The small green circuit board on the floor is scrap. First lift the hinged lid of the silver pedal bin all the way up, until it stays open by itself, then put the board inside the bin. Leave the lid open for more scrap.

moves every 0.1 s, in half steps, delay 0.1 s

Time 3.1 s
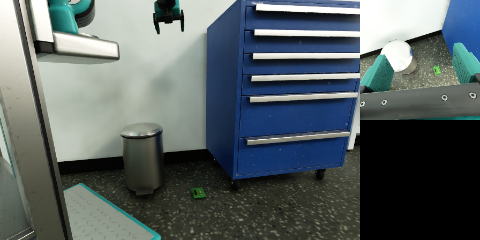C513 R492448455506558582600493498094e451365383

hold
R496512502
R492530506498498501500
R488556512496496500500
R481578516494494501500
R477594517494494501500
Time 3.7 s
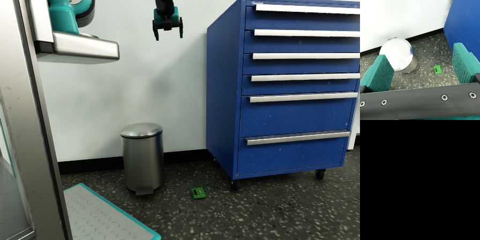C513 R490456457505559580600493500094e456366386

R473604517494492501500
R471602513494492501500
R468602512494494501500
R466602511494494501500
R464602508494492501500
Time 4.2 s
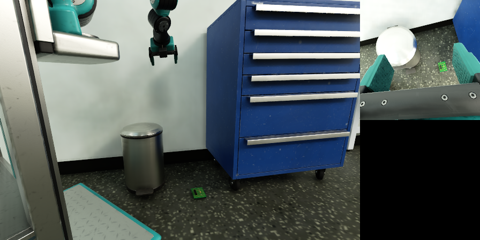C513 R483483461499564577600493506094e475378401

R462602504494492501500
R461602502494492501460
R461598501495492503460
R458598500495492503460
R454598497494492501460
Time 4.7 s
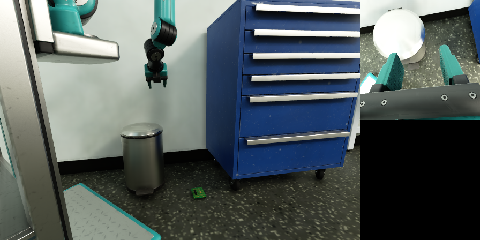C513 R473510462493568573599495514047e491402418

R453596493494492501461
R448596489495492503500
R448596487495492503500
R449592484494492501500
R448594482494492501500
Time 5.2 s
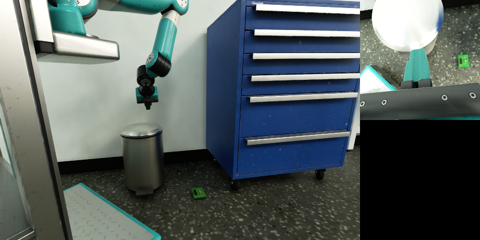C513 R460535460487571569598497521000e497432431

R452594482495492503500
R459590484496492502500
R469578486496494502500
R482558491496496502500
R494532496
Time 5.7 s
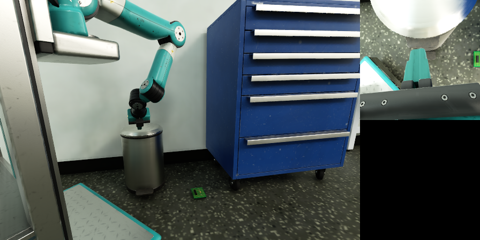C513 R449558456482574565596500528000e494459437

R499514498
R500502500
hold
hold
R501510497
R501526493
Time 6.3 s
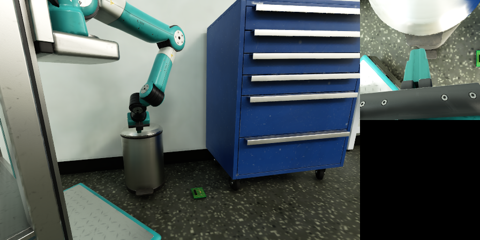C513 R449561456481574564596500528000e493462437

R500544491
R500558491
R500564496
R498566501
R496560511
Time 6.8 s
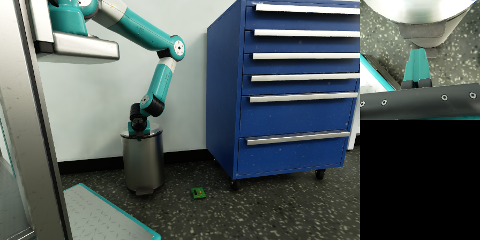C513 R449573454481574564596500528000e493473434

R496554520
R496534530
R494506536
R496478530
R498460514
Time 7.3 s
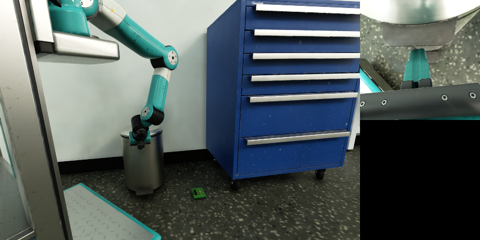C513 R448583460481574564596500528000e485479438

R500448504
R500438504
R500426509
R498414514500498500500
R496400524
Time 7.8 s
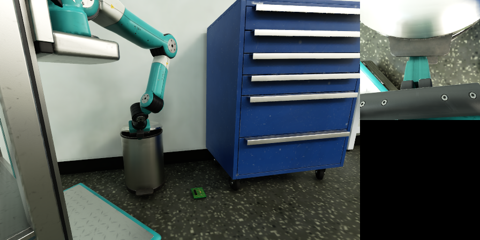C513 R447569462481574564596500528000e485466443

R495398533500500500500
R493398543
R493400552
R491404561
R491410570
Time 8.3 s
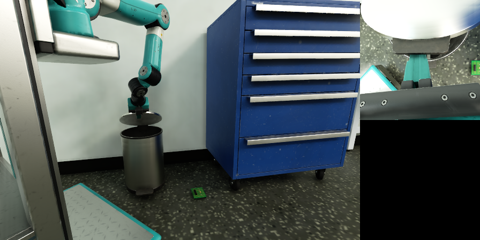C513 R446543471481574564596500528000e476435449

R489418576
R487424586
R487432592
R485440597
R486450599
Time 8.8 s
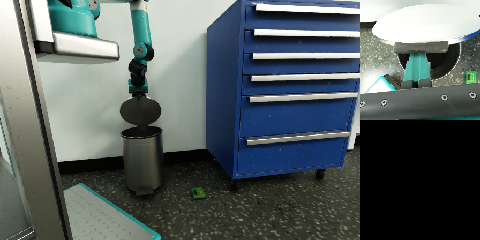C513 R443523492481574564596500529000e458410448

R485462597
R487474590
R488480583
R491488575
R493494561
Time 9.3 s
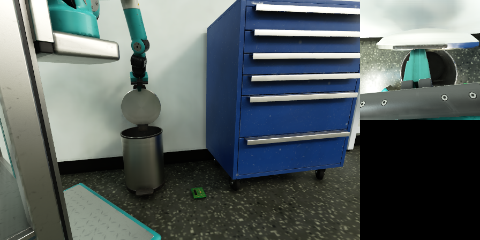C513 R439513516481574564596500529000e448407449

R492498550
R493500538
R497502526
hold
hold
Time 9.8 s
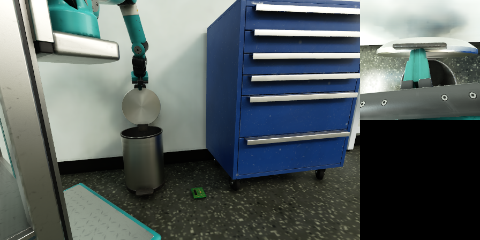C513 R437513528481575564596500528000e445412452

hold
hold
hold
hold
R508504483
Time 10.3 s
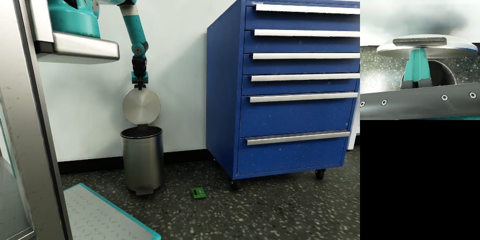C513 R437513529481574564596500528000e445412452

R518510463
R539524447500502500500
R558538440500504500500
R571552439498504501500
R574556441497502499540
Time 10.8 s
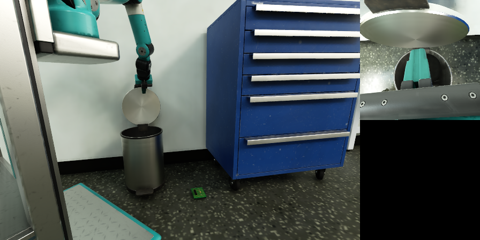C513 R447519517482574564596500527000e452412451

R580560443497504499540
R579558446500504500540
R579558448500504500540
R581560447500502500540
R578556449500502500527
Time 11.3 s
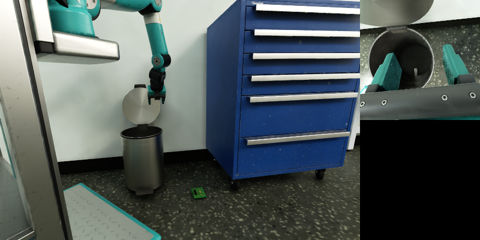C513 R467534503484575564597500524077e471422448

R579558448498504501500
R579558446497504499500
R579558446499504498500
R579556446
R578556444500504500500
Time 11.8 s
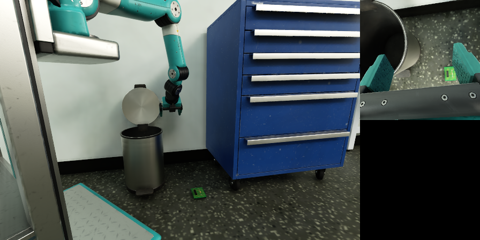C513 R488549489486576564598500521093e490437439

R578556444
R577556442498504501500
R577556442
R577554442499504498500
R573552444499504498500
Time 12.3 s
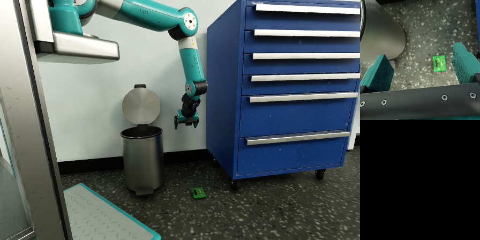C513 R509564474488576564598500519093e505452424

R570550446500504500500
R557542456
R538528472500502500500
R520514486
hold
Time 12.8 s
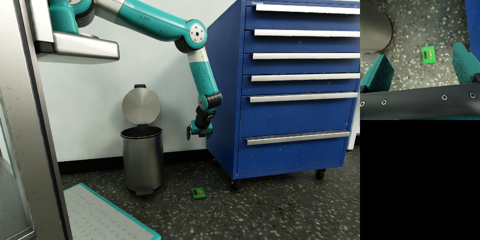C513 R523574464489576564599500516093e511466411

hold
hold
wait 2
R500504500
R500512500e499512503
R499524498e499522503
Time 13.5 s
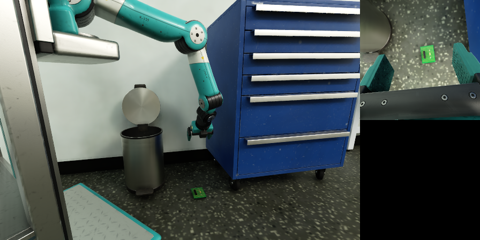C513 R523575463489576564599500516093e511467410

R500532500e501530502
R500538500e501538502
R500548500e498546501
R500558500e497556499
R500558500e497558499
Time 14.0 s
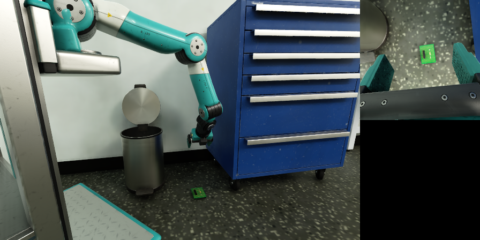C513 R523586463490576564599500516093e511476410

R500548500e498548501
R500544500e498542501
R500540500e501538502
R500542500e501540502
R500546500e501544502
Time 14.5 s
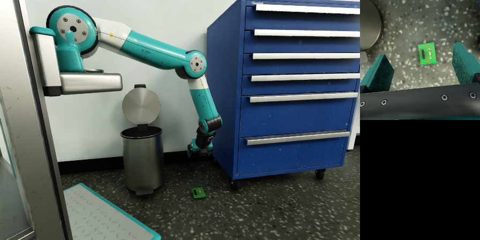C513 R523598463490576564599500516093e510489410

R500550500e498550501
R500544500e498544501
R500538500e501536502
R500542500e501540502
R500546500e501544502
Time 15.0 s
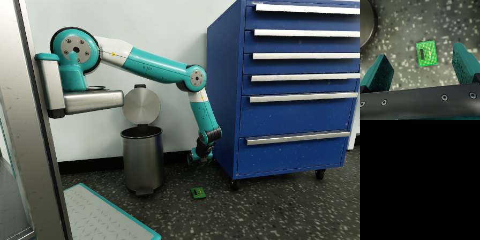C513 R523610463490576564599500516093e511501410

R500548500e500546500
R500546500e500544500
R500546500e501544502
R500546500e501544502
R500546500e501544502
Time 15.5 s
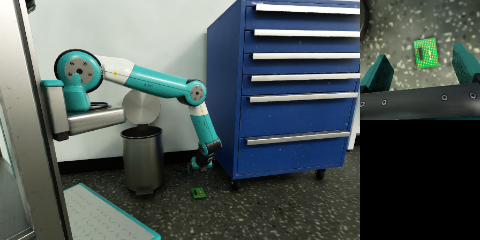C513 R523622463490576564599500516093e511513410

R500546500e500546500
R500548500e500546500
R500544500e501542502
R500540500e501538502
R500530500e501528502
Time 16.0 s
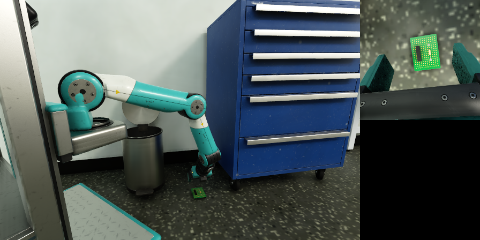C513 R523634463490576564599500516093e511525410

R500522500e501520502
R500512500
hold
hold
hold
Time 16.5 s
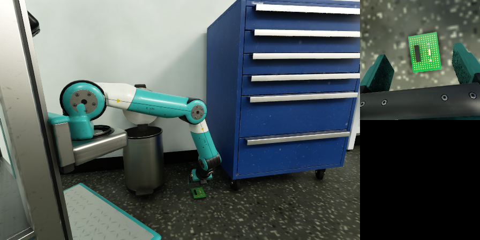C513 R523638463490576564599500516093e511530410

hold
R500512500
R501524502
R500540504
R501550506
R500556504
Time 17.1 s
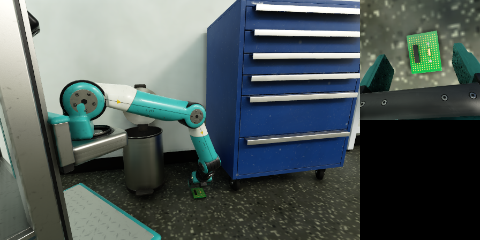C513 R523642464489576564599500516093e510535410

R502550504
R502542504
R499536503
R499528503499500498500
R501520502
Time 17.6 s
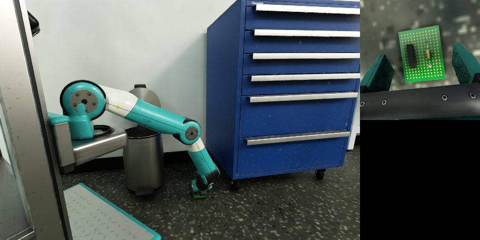C513 R523655465489576564599500516093e505550409

hold
hold
hold
R499500498500500500460
R500500500500500500460
